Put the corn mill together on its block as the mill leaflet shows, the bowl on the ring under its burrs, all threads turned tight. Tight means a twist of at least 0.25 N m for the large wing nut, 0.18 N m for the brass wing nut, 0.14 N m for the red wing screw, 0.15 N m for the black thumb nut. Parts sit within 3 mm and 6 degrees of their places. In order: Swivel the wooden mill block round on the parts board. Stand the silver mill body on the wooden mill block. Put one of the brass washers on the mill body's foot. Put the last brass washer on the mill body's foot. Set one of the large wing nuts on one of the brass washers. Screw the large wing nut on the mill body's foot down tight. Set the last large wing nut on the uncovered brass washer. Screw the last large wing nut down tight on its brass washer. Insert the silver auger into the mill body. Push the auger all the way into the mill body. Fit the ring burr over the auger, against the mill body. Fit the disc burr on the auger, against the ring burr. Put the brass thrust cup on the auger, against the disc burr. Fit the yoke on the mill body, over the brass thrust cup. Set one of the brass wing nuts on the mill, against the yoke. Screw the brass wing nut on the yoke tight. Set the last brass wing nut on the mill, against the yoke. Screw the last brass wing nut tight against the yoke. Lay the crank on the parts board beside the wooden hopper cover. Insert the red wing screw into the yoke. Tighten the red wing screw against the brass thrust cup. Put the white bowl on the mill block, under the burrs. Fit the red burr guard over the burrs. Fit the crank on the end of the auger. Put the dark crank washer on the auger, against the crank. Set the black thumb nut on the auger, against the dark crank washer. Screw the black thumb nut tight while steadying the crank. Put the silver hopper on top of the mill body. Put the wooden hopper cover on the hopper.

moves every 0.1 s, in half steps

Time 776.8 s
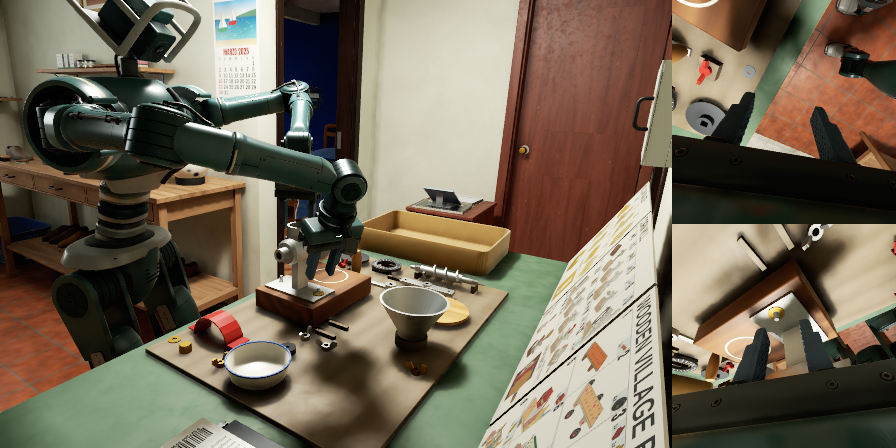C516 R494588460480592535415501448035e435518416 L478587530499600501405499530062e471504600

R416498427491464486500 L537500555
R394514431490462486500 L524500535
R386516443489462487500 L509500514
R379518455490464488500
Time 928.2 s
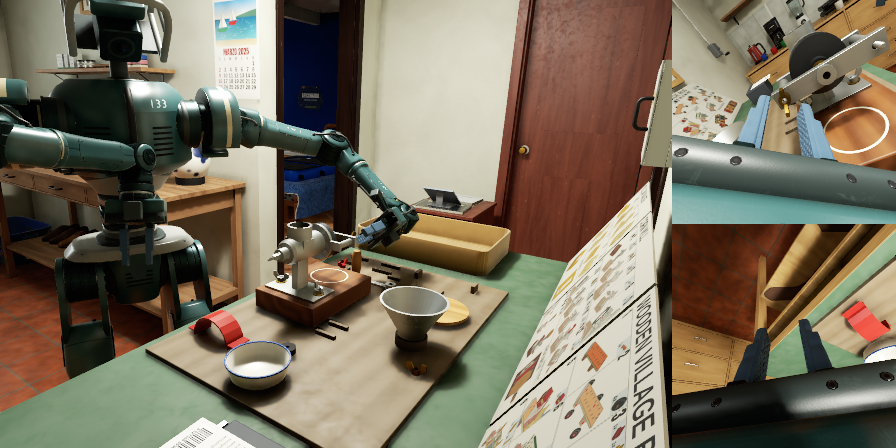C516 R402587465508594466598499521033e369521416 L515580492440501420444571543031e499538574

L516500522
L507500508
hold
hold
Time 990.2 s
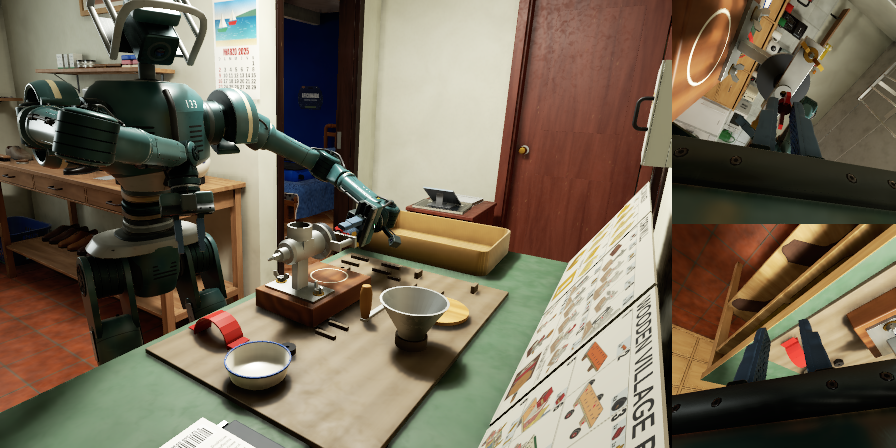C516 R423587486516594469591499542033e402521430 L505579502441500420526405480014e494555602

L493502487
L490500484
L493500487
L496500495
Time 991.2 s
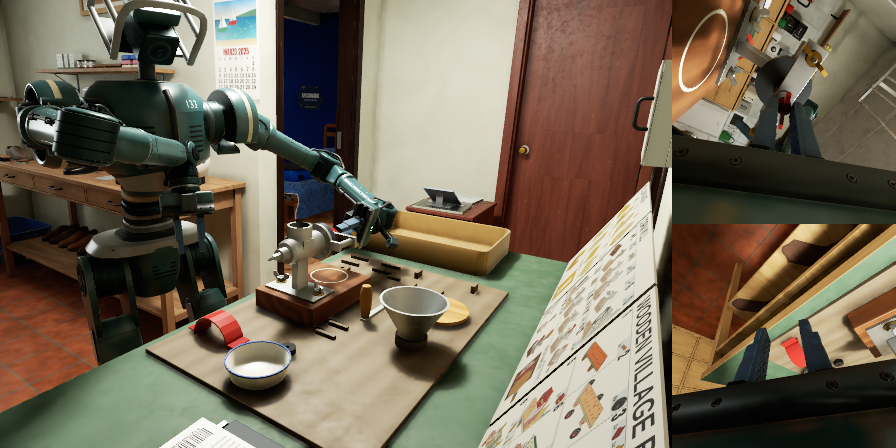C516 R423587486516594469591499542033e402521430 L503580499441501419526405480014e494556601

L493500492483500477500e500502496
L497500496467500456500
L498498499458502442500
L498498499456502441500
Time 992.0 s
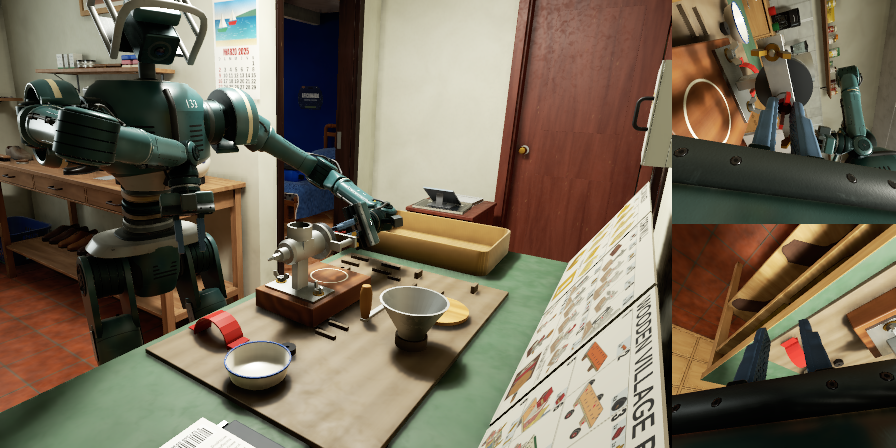C516 R423587486516594469591499542033e402521430 L502580498441501420464410526014e492560600

hold
hold
L498498499500500500536
hold
hold
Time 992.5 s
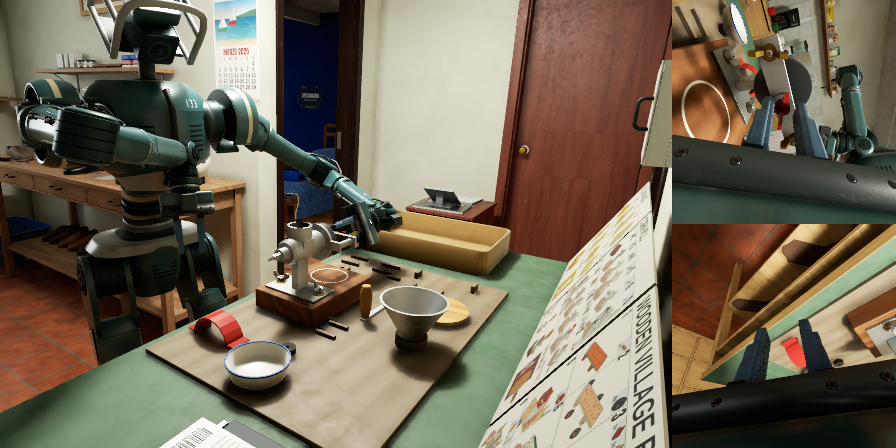C516 R423587486516594469591499542033e402521430 L502580498440501420464410526027e492560600

hold
hold
hold
L501500503
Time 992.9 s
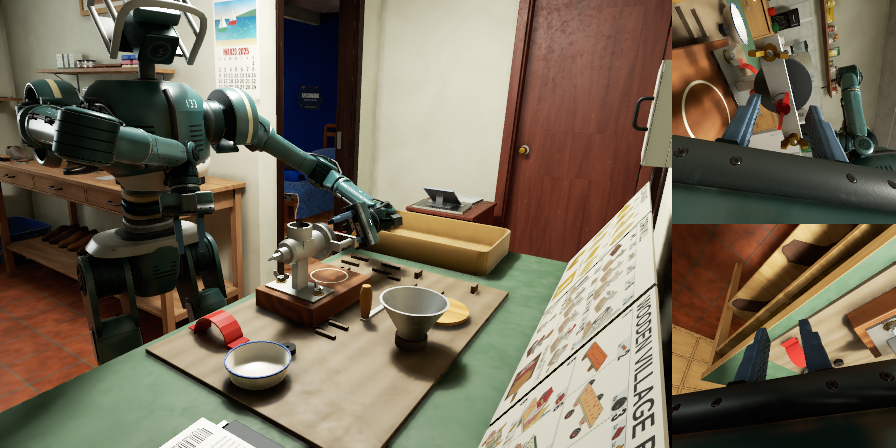C516 R423587486516594469591499542033e402521430 L502580498441501420464410526050e492560600

L504490509
L511476513
L516468504503500504500
L520466492503500506500
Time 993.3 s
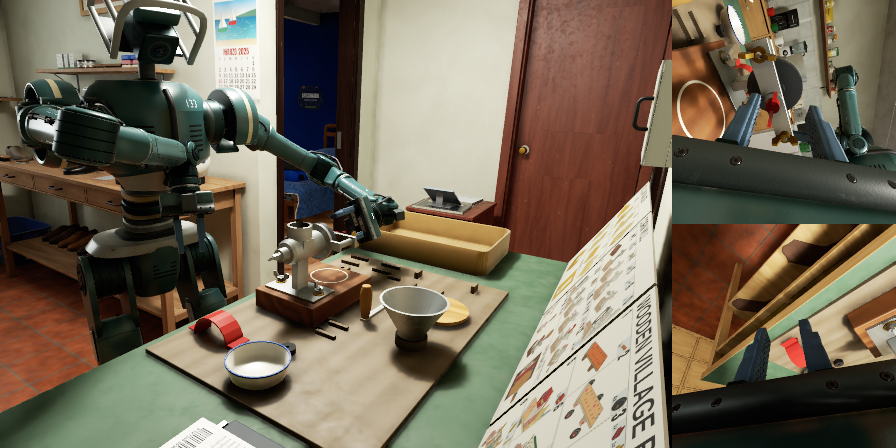C516 R423587486516594469591499542033e402521430 L504576499441501420465410525050e492558601

L514466490503500506500
L504466497505500507500
L487468507505500507500
L476474517503500506500
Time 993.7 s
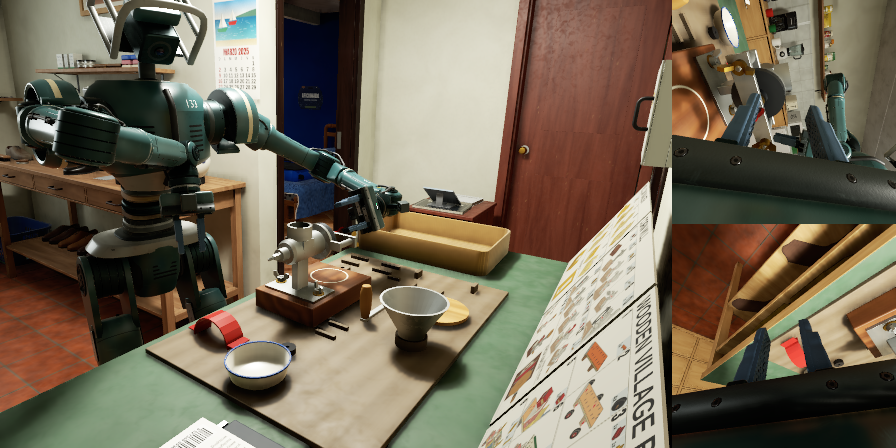C516 R423587486516594469591499542033e402521430 L506570498441501420469408522050e494555602

L467490524503500506500
L466504525505500507500
L468520522505502507500
L475530518503502506500
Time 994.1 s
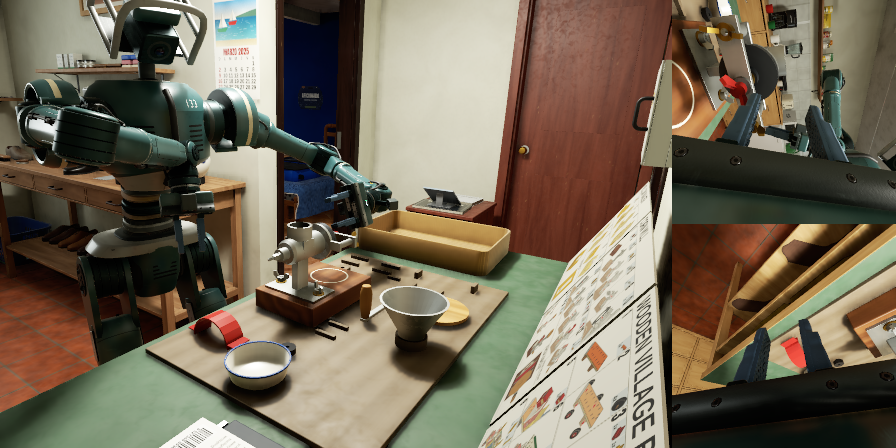C516 R423587486516594469591499542033e402521430 L498569503441501420474405519050e492551608

L486536509505500507500
L500536500506500505500
L514532490506500505500
L525526482505500507500
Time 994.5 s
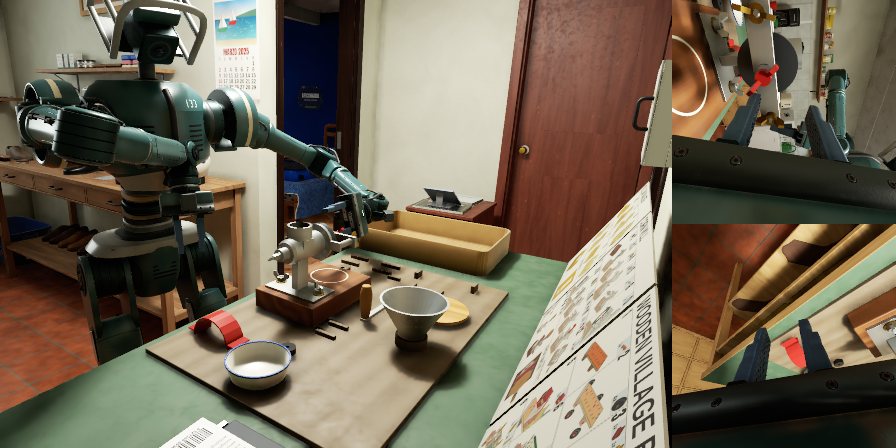C516 R423587486516594469591499542033e402521430 L498576503440501420478404516050e491554607

L534512475505500507500
L538498470505500507500
L537482472504500505500
L530472477504500505500
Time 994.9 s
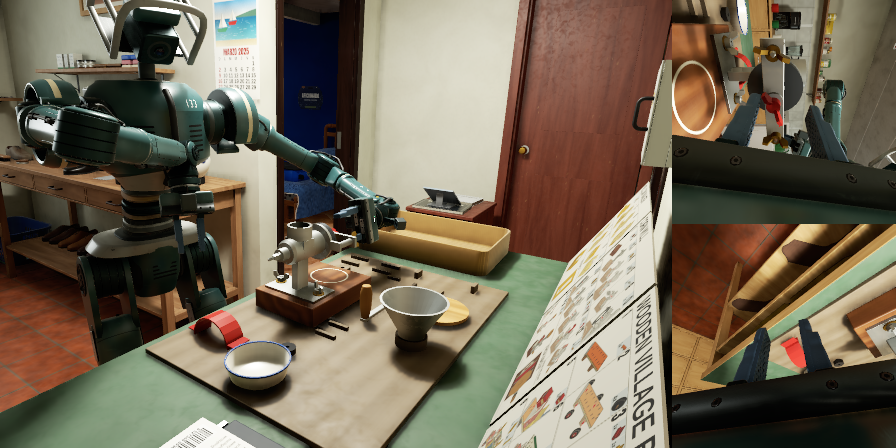C516 R423587486516594469591499542033e402521430 L505576498440500420483402512050e493558599

L518464487503500506500
L505462496505500507500
L492464507503498506500
L478470516503498506500
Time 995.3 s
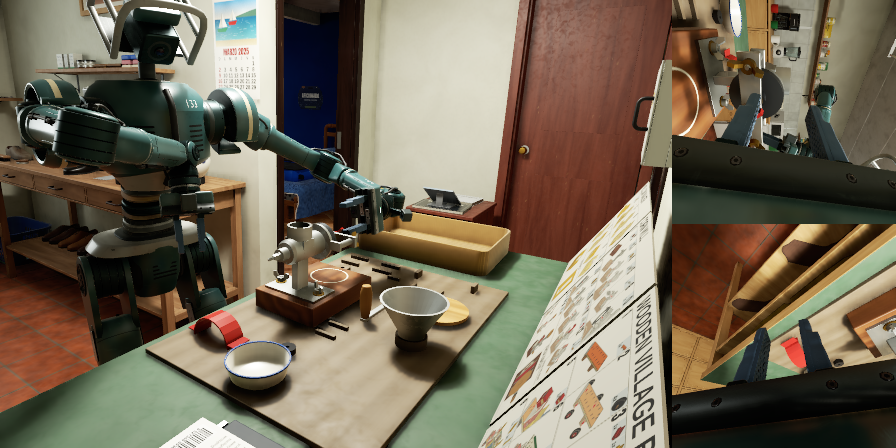C516 R423587486516594469591499542033e402521430 L507569497440501420487401509050e495555600

L467486524503500506500
L464498526505500507500
L466514525505502507500
L473524522505502507500
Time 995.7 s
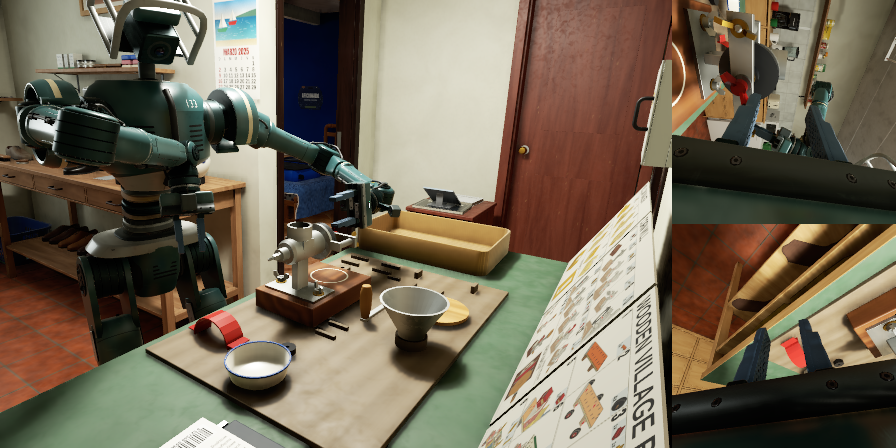C516 R423587486516594469591499542033e402521430 L500568502441501420492400505050e493550607

L485532512505500507500
L496536503505500507500
L510536489505500507500
L523530483505502507500
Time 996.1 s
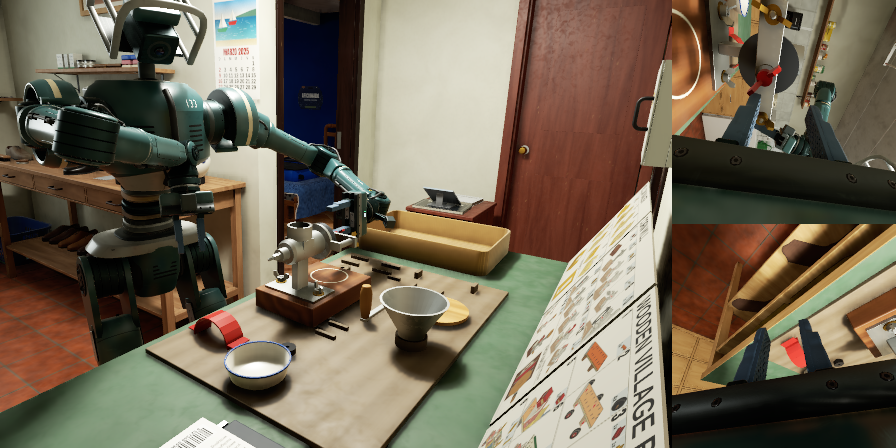C516 R423587486516594469591499542033e402521430 L499575503441500420497400502050e492553606

L534518475506500505500
L538506470504500505500
L538492470503498506500
L534480475505500507500
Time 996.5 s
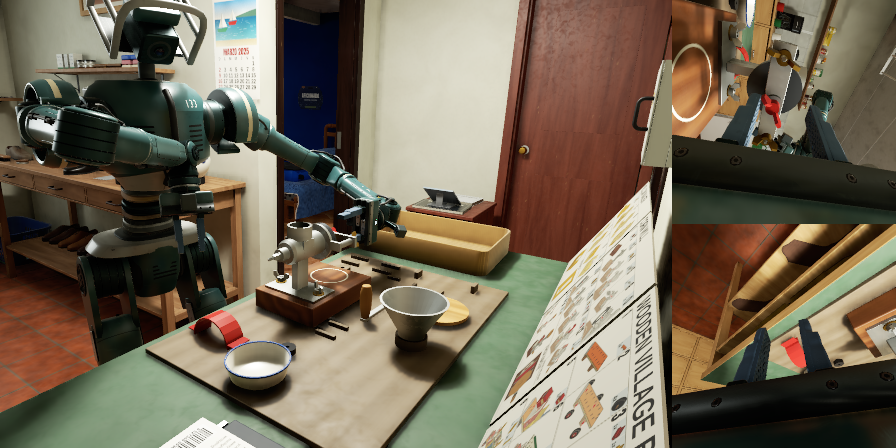C516 R423587486516594469591499542033e402521430 L506577497440500420501400499050e494557598

L521468486506500505500
L507464495504500505500
L494464503503498506500
L482468513503500506500
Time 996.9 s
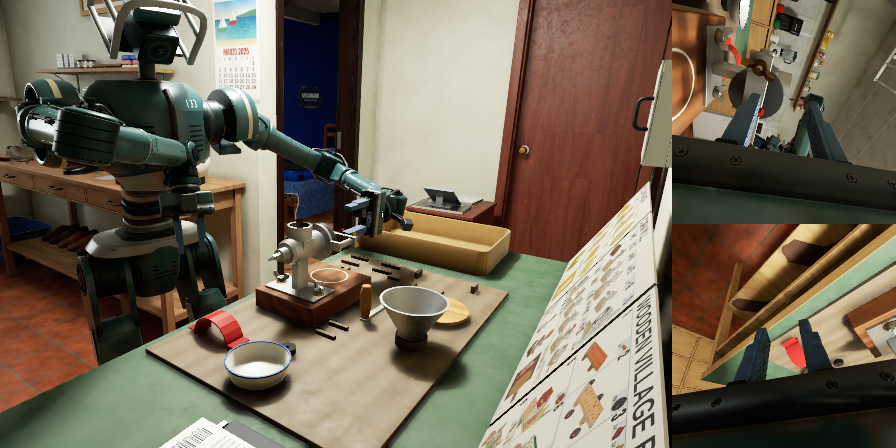C516 R423587486516594469591499542033e402521430 L508570495440501420505400495050e496555598

L471478521505500507500
L464490526505500507500
L464504526504500509500
L470518523503500506500
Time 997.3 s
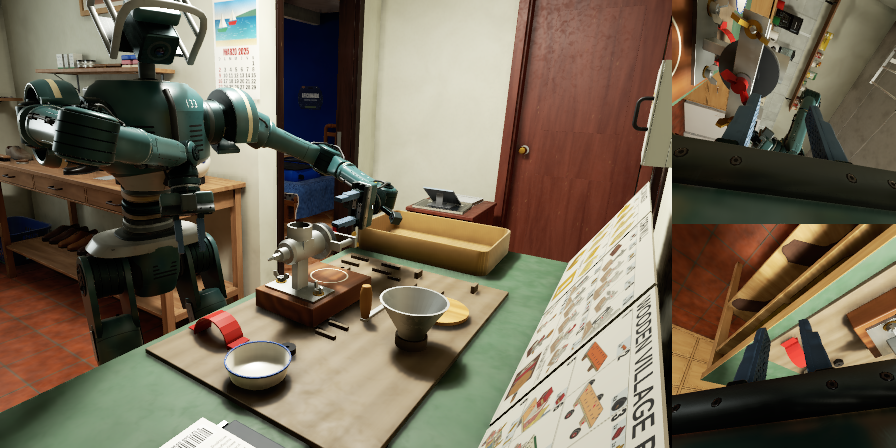C516 R423587486516594469591499542033e402521430 L502568500441501419511401491050e494550605

L482530513503502506500
L494536503505502507500
L505538494505500507500
L519534485505500507500
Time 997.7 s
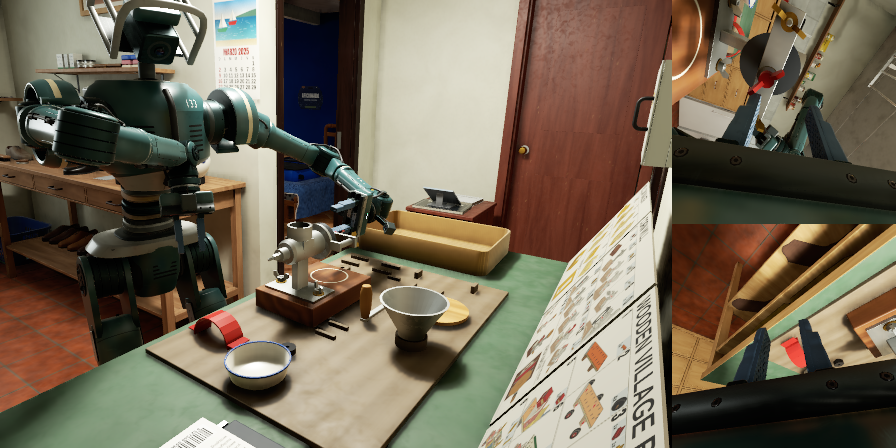C516 R423587486516594469591499542033e402521430 L500574501440500420515402488050e493552605

L530526477506500505500
L537514472506500505500
L540498471505500507500
L536486474503500506500
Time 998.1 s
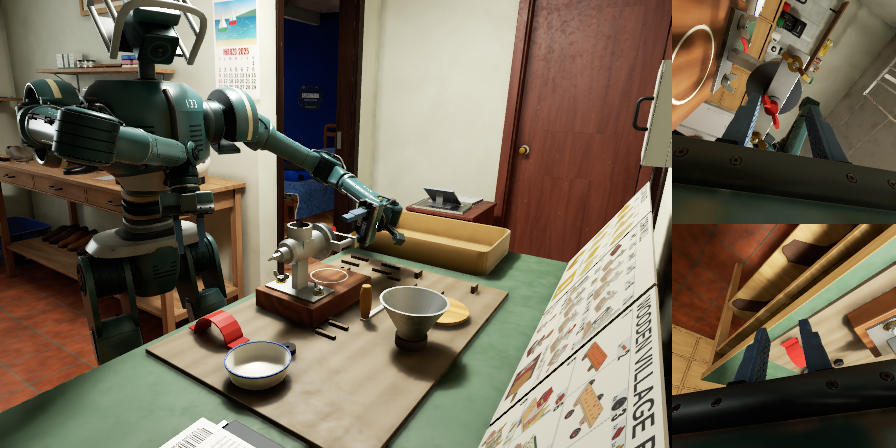C516 R423587486516594469591499542033e402521430 L507577496440500420520403484050e495557597

L523474483504498505500
L511466492506498505500
L497462501505498507500
L486464510503500506500
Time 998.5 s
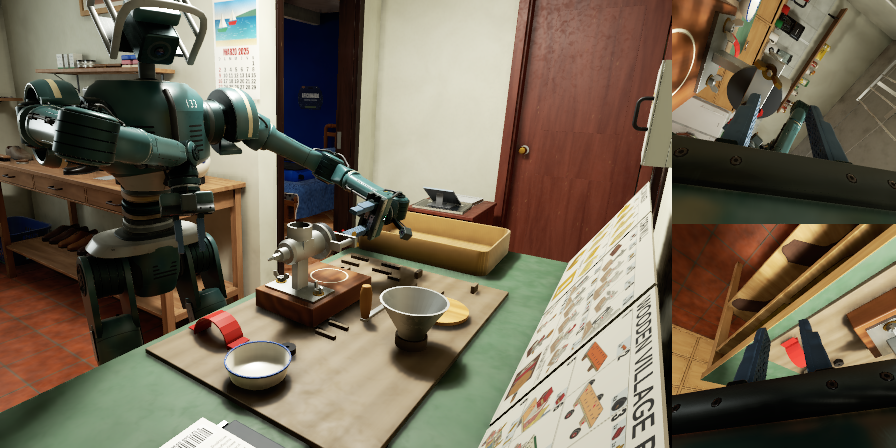C516 R423587486516594469591499542033e402521430 L509571494440501420524405481050e497555596

L472474519503500506500e498470538
L466482525503500506500
L465498524505500507500
L470512523505500507500
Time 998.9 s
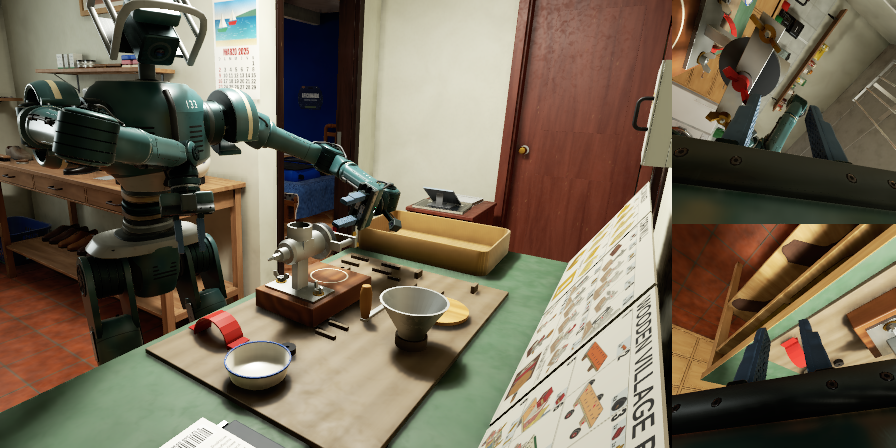C516 R423587486516594469591499542033e402521430 L504567498441501420528406479050e496549603

L478528516505502507500
L489534508505502507500
L502538496505502507500
L515536488505500507500
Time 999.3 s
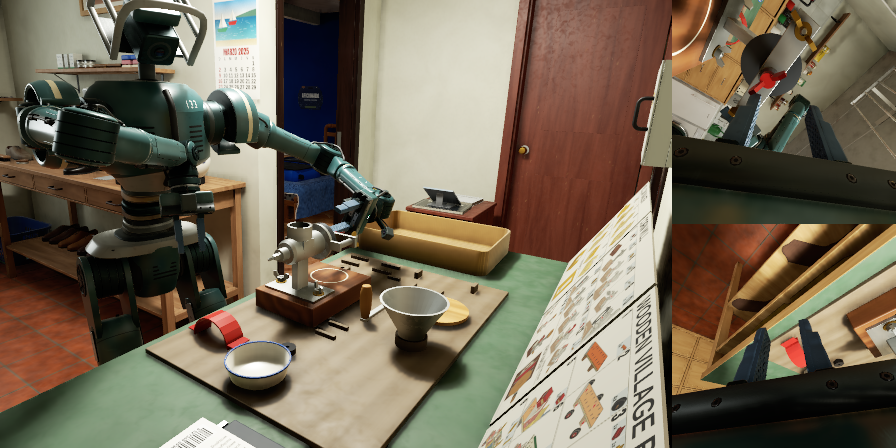C516 R423587486516594469591499542033e402521430 L501574500440501420533409475050e495550604

L529528479503500506500
L533520476504500505500
L523510483
hold
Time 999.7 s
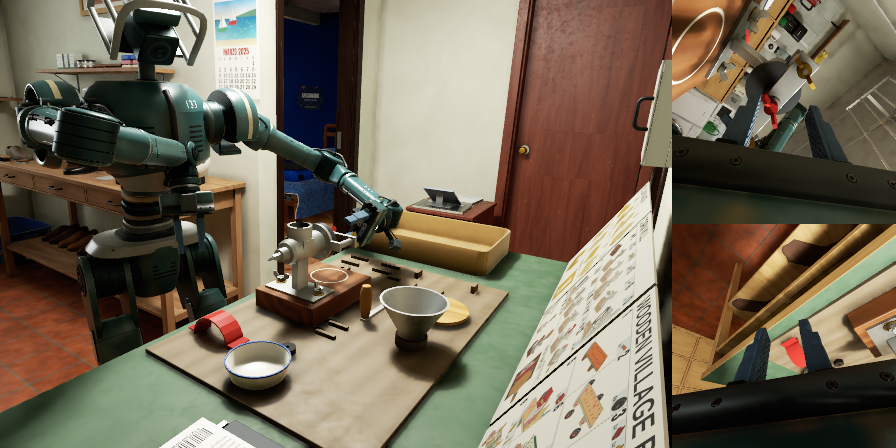C516 R423587486516594469591499542033e402521430 L506578497440500420536411472050e496555597

hold
hold
hold
L489504503501500503500
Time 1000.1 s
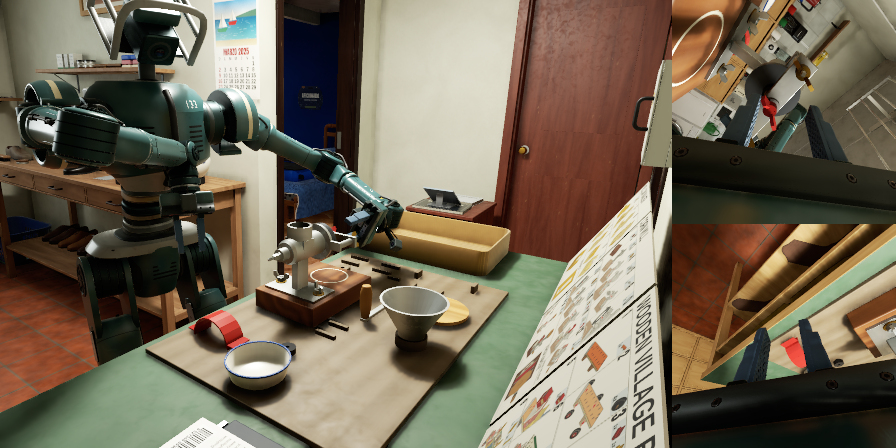C516 R423587486516594469591499542033e402521430 L506578496440501420536411472050e496555597

L479508505
L476508503
L480506499500500500460
L489504499500500500460
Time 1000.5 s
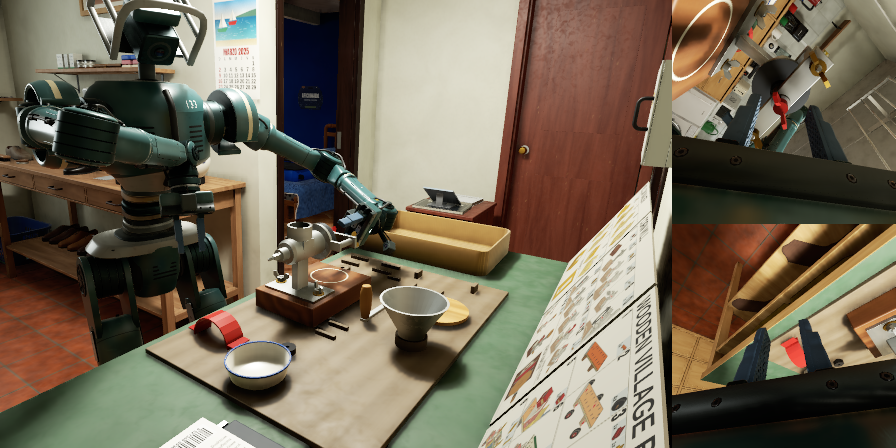C516 R423587486516594469591499542033e402521430 L502579497440500420537412472050e495555599

L496502500500500500460
L500500500500500500463
L500500500
hold
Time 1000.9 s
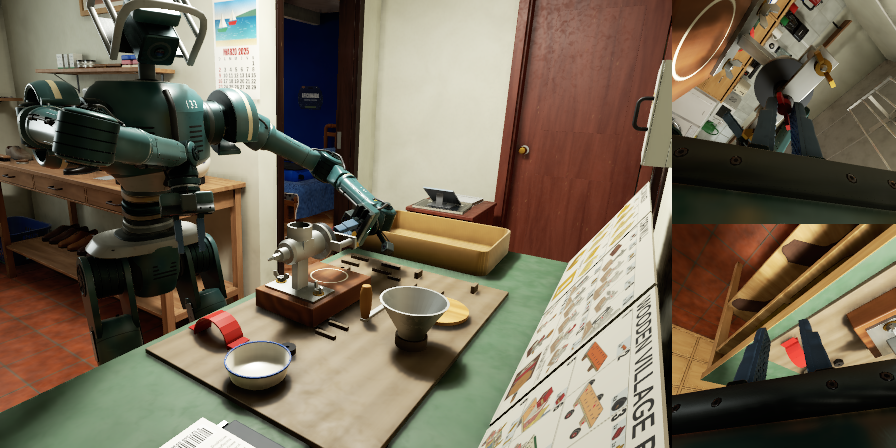C516 R423587486516594469591499542033e402521430 L501580497440500420537412472015e495555599

hold
hold
L500498500497500496500
L500498500484498478500
L500498500471498460500
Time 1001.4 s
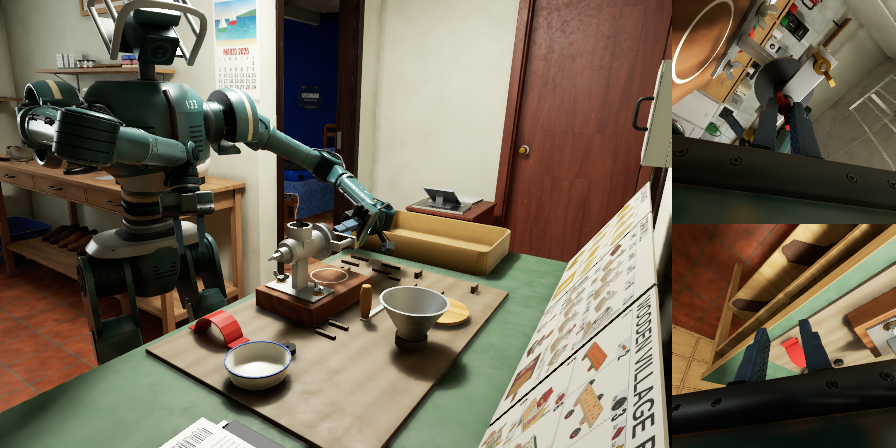C516 R423587486516594469591499542033e402521430 L501580497440501420532409475014e495555600

L500498500463500449500
L500498500462500451500
L500498500468500458500
L500498500475500466500
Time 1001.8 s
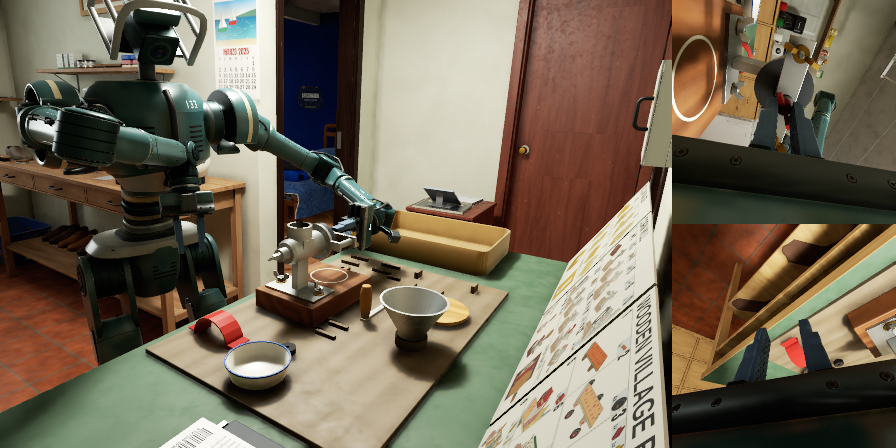C516 R423587486516594469591499542033e402521430 L501580497440501420500400499014e493558600

L500498500479500471500
L500498500480500474500
L500498500486500484500
hold
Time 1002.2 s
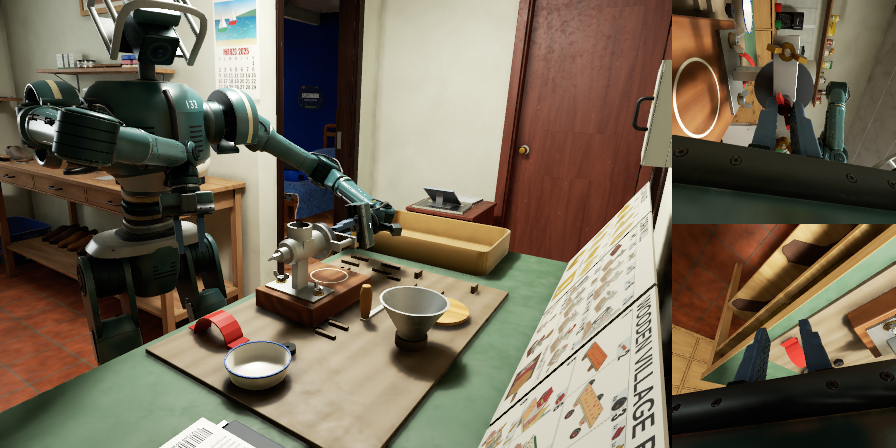C516 R423587486516594469591499542033e402521430 L501580497440501420484402510015e493559600

L500498500
hold
L500498500495500497517
hold
hold
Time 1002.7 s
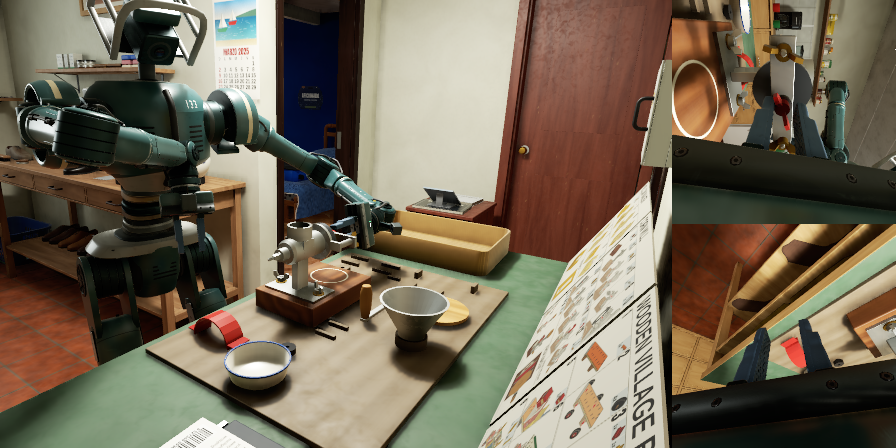C516 R423587486516594469591499542033e402521430 L501580496440500420483402512022e493559599

hold
L503502504
L512500515
L523500530
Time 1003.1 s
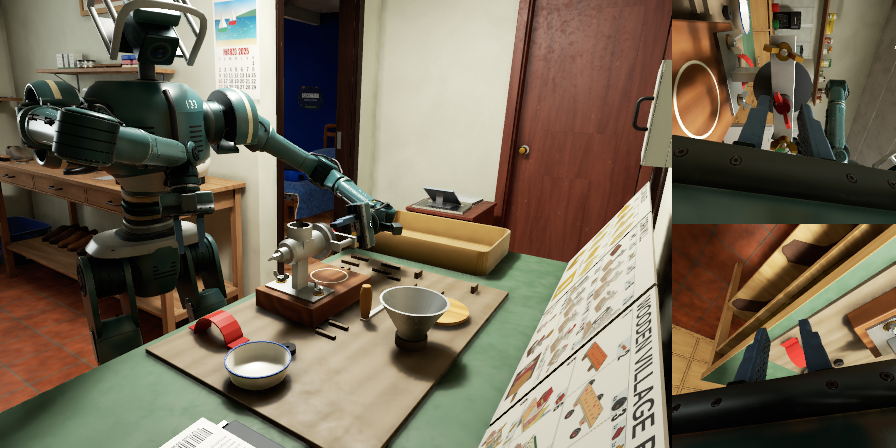C516 R423587486516594469591499542033e402521430 L502580498440500420483402513032e493559600

L527500539
L525500538
L517500523
L507500508
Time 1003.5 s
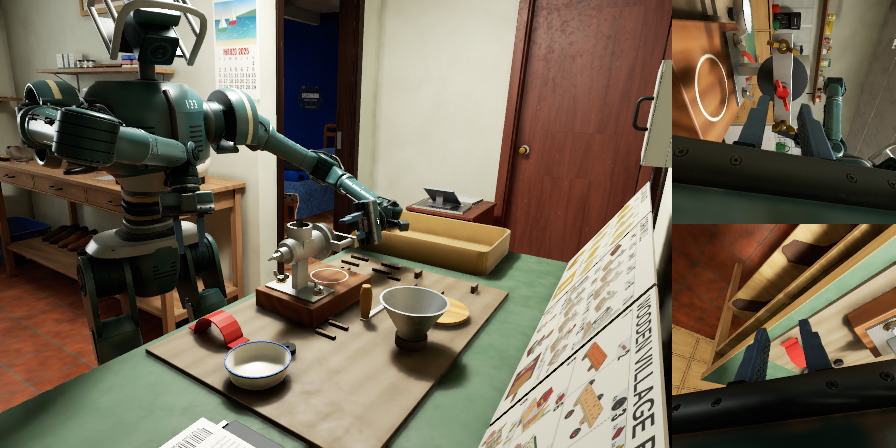C516 R423587486516594469591499542033e402521430 L507580504440500420482402513032e493557602

hold
hold
L520498526501500498500
L536494548502498496500
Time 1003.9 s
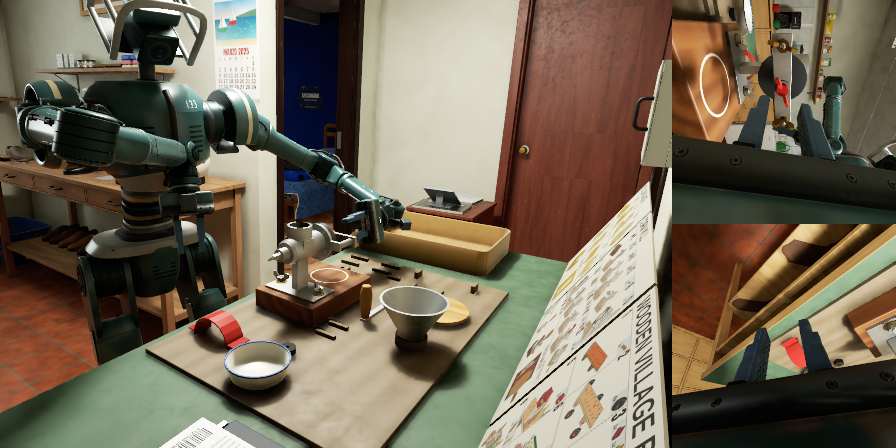C516 R423587486516594469591499542033e402521430 L510579508440501420482402513032e493557602

L525478529501496489500
L502460488500492482500
L478442448500490473500
L463434424501488467497
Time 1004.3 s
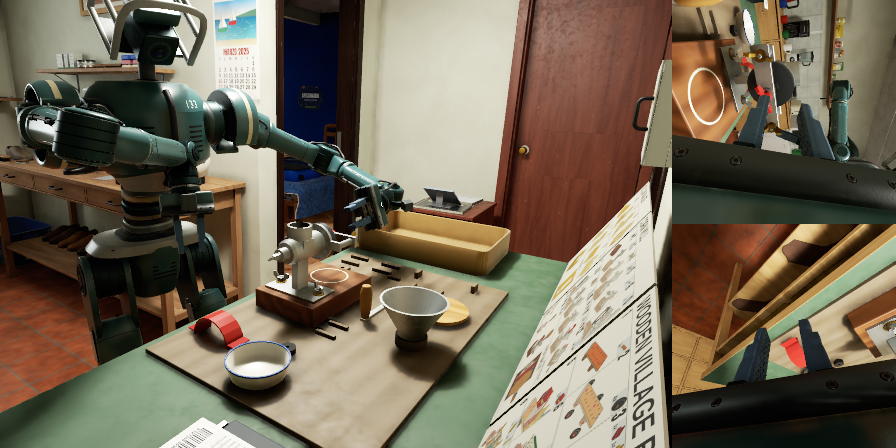C516 R423587486516594469591499542033e402521430 L509570503446510417467406511031e493550607

L455434409504486462500
L452444405505486460500
L451456400506488458500
L448466396505488455500
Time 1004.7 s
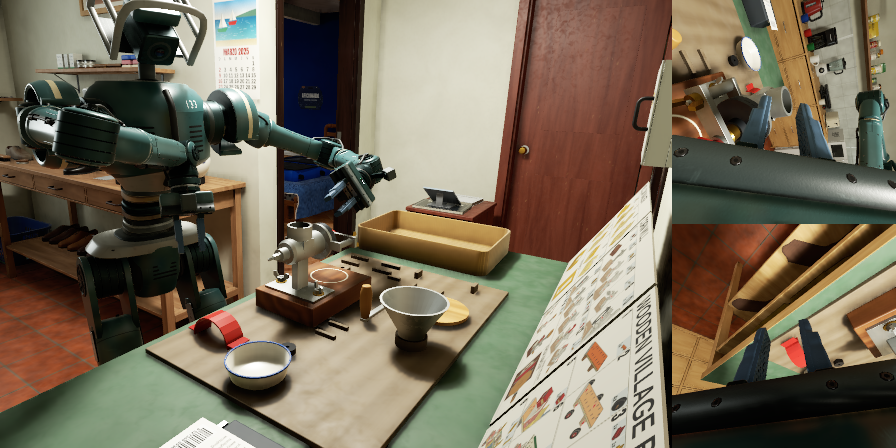C516 R423587486516594469591499542033e402521430 L500561486457525413443418504029e497546604

L448474396507490456500
L448482396507490456500
L447494394510492455500
L448504396512494456497
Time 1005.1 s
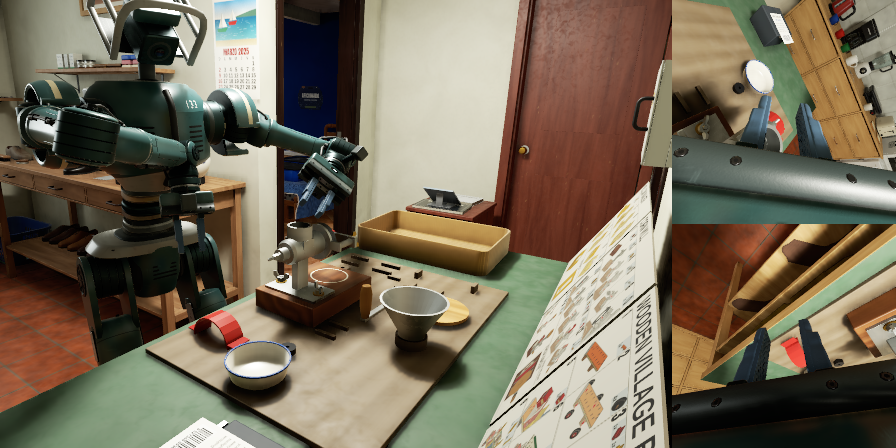C516 R423587486516594469591499542033e402521430 L488557462474543413418443496028e504544587

L448514396512494455500
L449524394515496454500
L447534394517496455500
L450542397519496456500
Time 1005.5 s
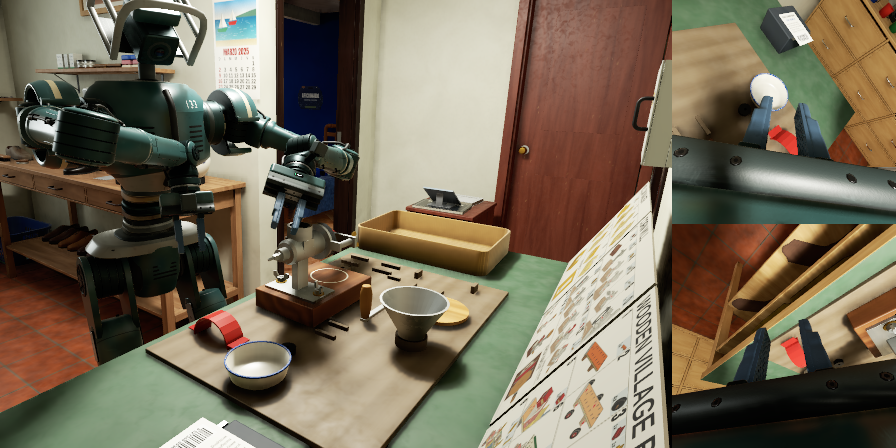C516 R423587486516594469591499542033e402521430 L479562444490555417406468491026e506546559

L449554399520498458500
L453560403519500460500
L454572411519502463500
L456578416520502465500e437496388
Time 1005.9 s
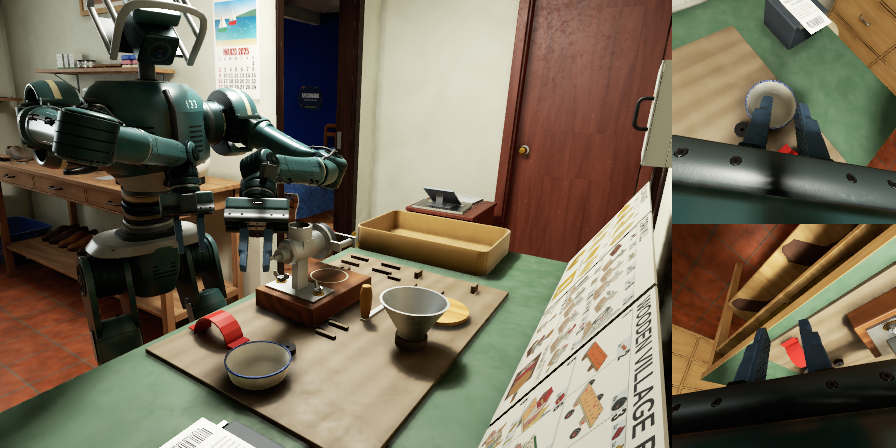C516 R423587486516594469591499542033e402521430 L467576422508567426401500489026e497547532

L458586420522502466500
L461588423519502467500
L471586444515500476500
L483580468509500487500
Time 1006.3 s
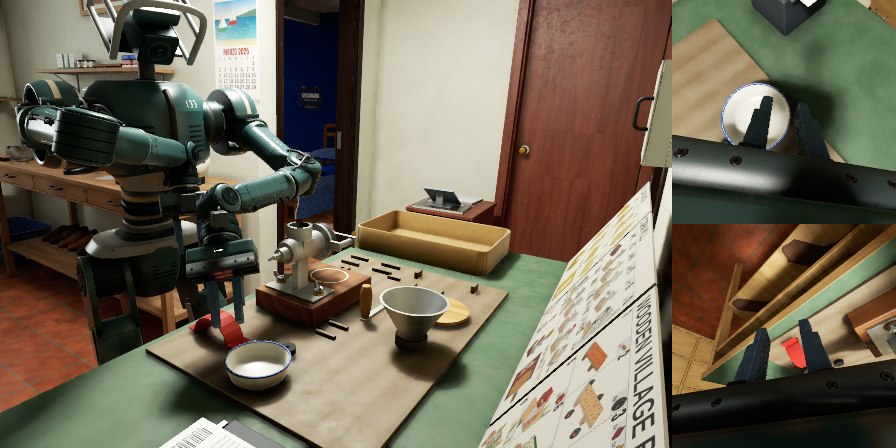C516 R423587486516594469591499542033e402521430 L460593408521573435402520492026e481548513

L493554487504500493500
L499526497
hold
hold
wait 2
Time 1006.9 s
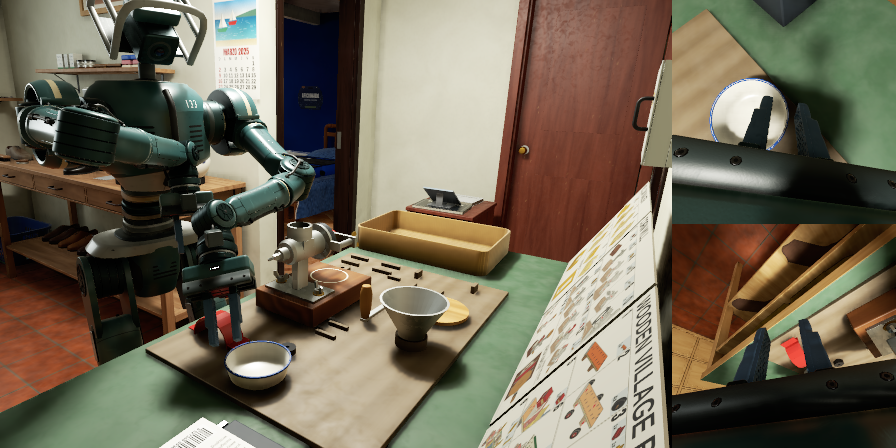C516 R423587486516594469591499542033e402521430 L460598407522573435403522492026e477550511

L500520500
L502538501
L501544503
L502536501
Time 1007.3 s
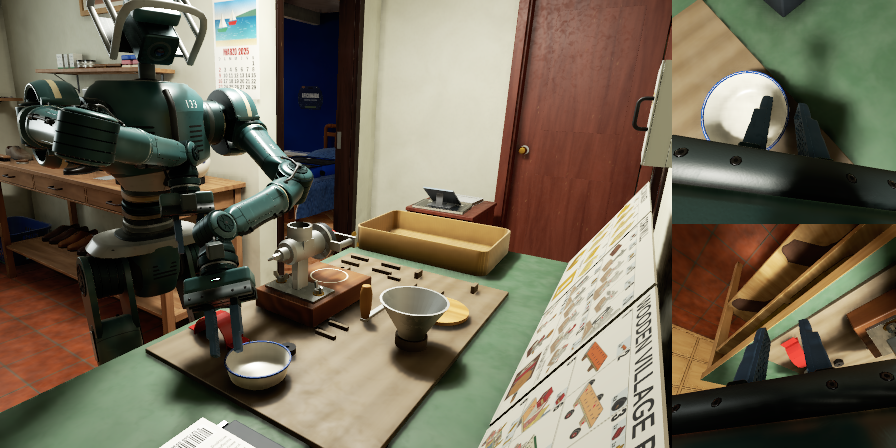C516 R423587486516594469591499542033e402521430 L460604408522573435403522492026e476553512

L500532500
L500528500
L500516500
hold
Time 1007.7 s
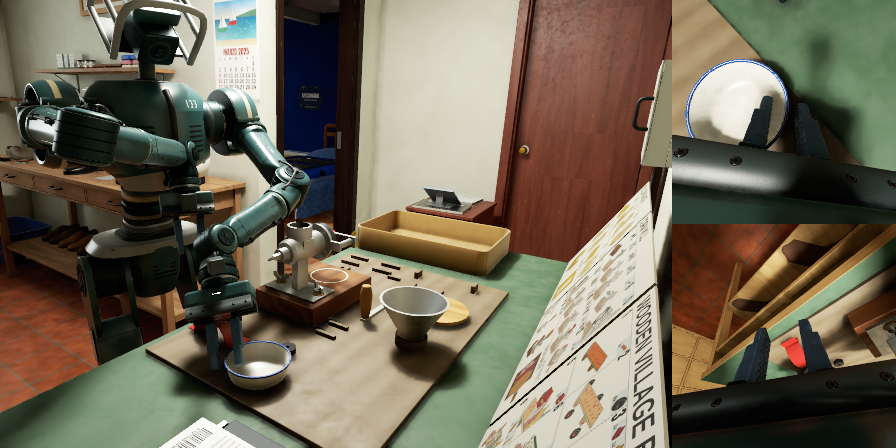C516 R423587486516594469591499542033e402521430 L460610408522573435403522492026e474555512

hold
L500500500500500500474
hold
hold
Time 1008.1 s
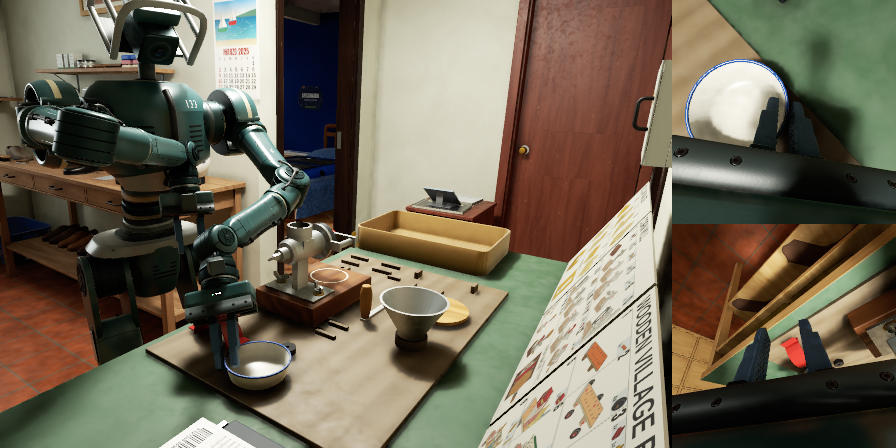C516 R423587486516594469591499542033e402521430 L460610408522573435403522492009e474555512

hold
hold
hold
L500500500
L500490500
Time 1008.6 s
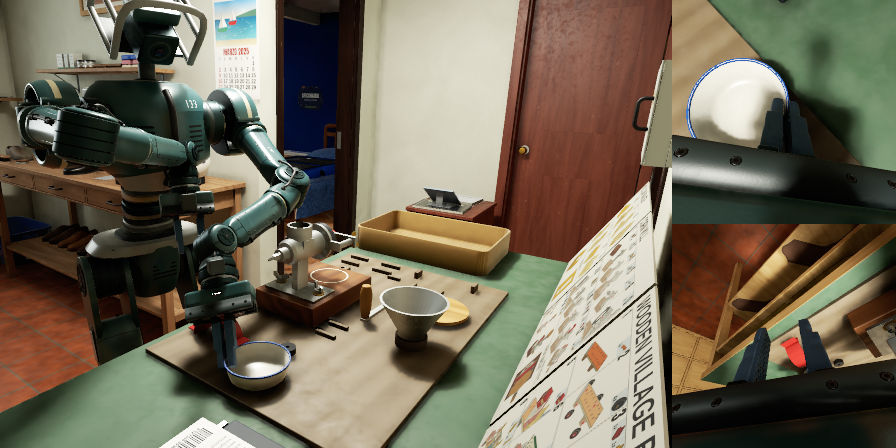C516 R423587486516594469591499542033e402521430 L460610408522573435403523492004e474555512

L500478500
L500468500
L500468500
L500480500
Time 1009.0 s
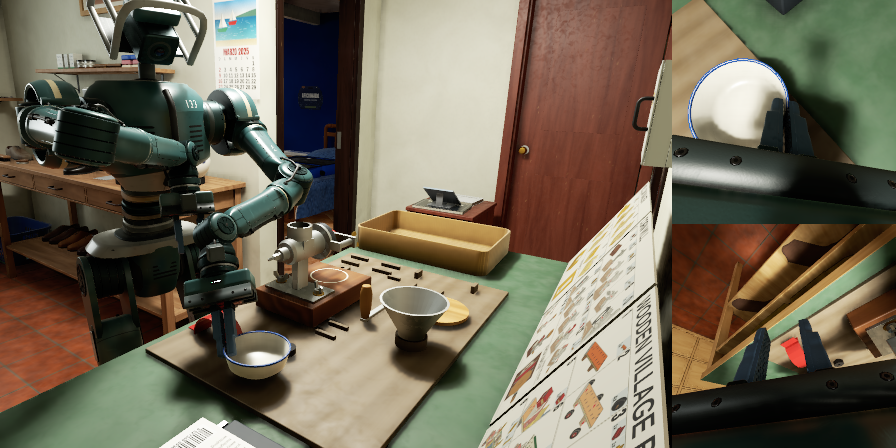C516 R423587486516594469591499542033e402521430 L460604408522573435403522492004e476553512

hold
hold
hold
L500462500
L500426500
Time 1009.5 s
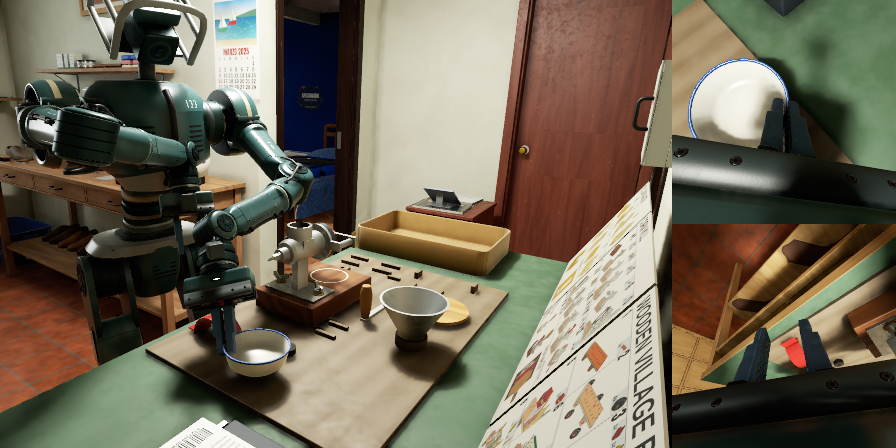C516 R423587486516594469591499542033e402521430 L460603408522573435403522492004e477552512

L501404498
L500408500
L502408501
L502408501
